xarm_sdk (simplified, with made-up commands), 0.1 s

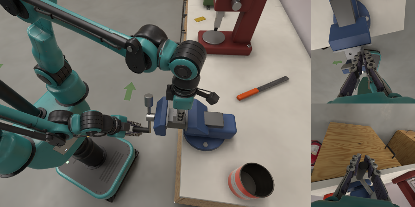R 438 153 -4, 31 43 -85, -30 89 34, 20. L 608 201 178, 0 1 -100, 32 -95 0, 5. Camera 677 -68 687, -28 46 -84, 90 44 -5
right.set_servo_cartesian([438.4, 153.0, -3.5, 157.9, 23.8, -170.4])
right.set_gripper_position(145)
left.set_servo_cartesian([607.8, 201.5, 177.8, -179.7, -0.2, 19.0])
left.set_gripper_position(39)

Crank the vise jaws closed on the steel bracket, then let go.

right.set_servo_cartesian([416.1, 217.8, -6.5, 158.1, 23.4, -170.1])
right.set_gripper_position(119)
left.set_servo_cartesian([607.8, 201.6, 178.4, -179.7, -0.1, 18.9])
left.set_gripper_position(0)
